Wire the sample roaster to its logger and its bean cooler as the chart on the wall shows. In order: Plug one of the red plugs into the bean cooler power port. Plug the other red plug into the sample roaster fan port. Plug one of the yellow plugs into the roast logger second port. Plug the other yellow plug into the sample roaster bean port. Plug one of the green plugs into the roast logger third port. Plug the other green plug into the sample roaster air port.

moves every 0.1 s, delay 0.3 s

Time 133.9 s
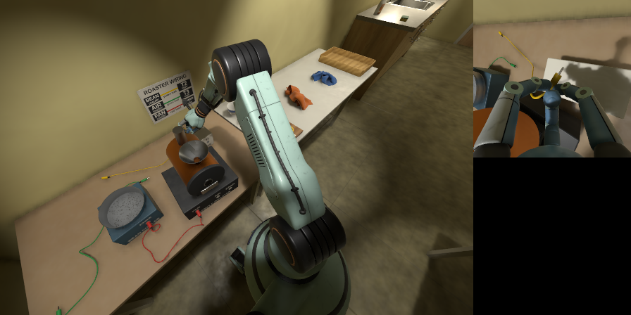C555 R437651396437577501572559537010t500490641i499510643m518490595e504546335

R547515502493494511500
R552517502493494514500
R552522501493495518500
R547526499492496519500
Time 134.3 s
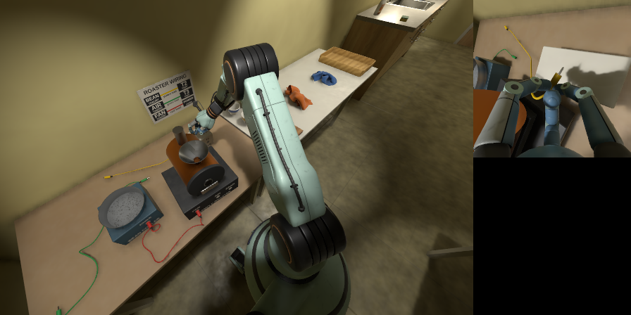C555 R451655396430571491563567538010t500490641i499510643m518490595e513552343

R535529496493495517500
R523530493494494514500
R512525493495495510500
R506517494497496506500
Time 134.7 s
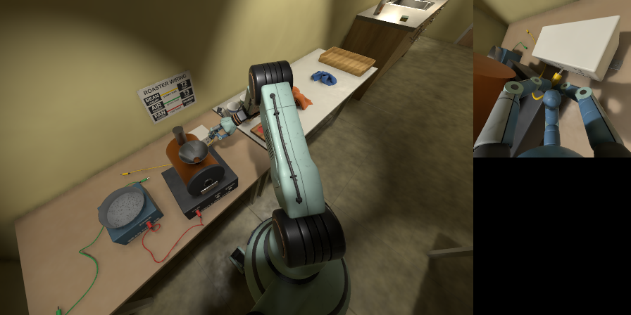C555 R473665396416549478541585534010t500490640i499510643m518490595e527571355

R503509497499497503500
R501503499
hold
hold
